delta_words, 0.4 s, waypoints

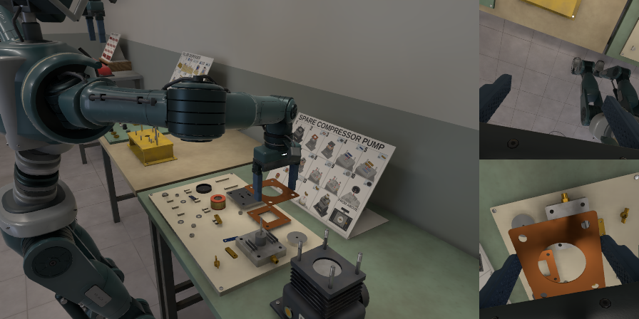R 91 414 753, -1 100 0, -85 0 -53, 96. L -516 93 1309, 0 100 0, 60 0 -80, 110. Base. Camera 605, 0 40 92, 100 0 0

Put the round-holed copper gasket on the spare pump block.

R right 47 up 48 near 132 tipaway 0 close 3 L right 0 tipaway 0 B500500500
